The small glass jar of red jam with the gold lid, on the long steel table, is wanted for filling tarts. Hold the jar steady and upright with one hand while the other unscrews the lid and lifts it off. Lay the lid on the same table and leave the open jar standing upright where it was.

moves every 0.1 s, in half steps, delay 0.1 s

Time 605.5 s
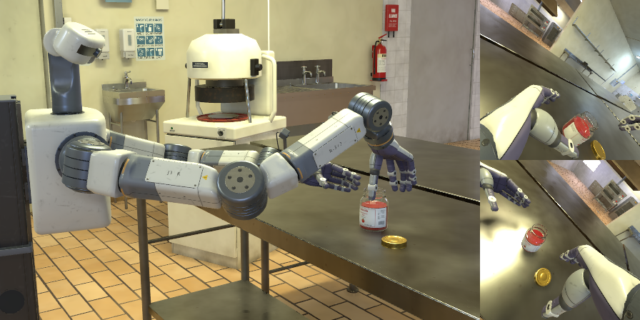C512 R582593588500600500569500573096t515488623i521601626m504606625r488607622l473602604e499581543 L566603651555526421418500443096t515512623i522394624m504393625r488393622l472398604e447599713

hold
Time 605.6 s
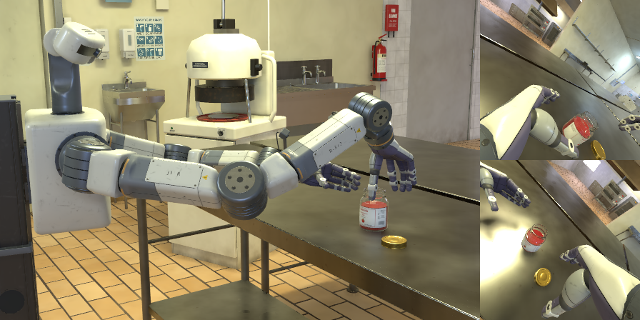C512 R582593588500600500569500573096t515488623i521601626m504606625r488607622l473602604e499581543 L566603651555526421418500443096t515512623i522394624m504393625r488393622l472398604e447599713

hold
hold
hold
hold
hold
hold
hold
hold
hold
hold
hold
hold
Rl499502499
done
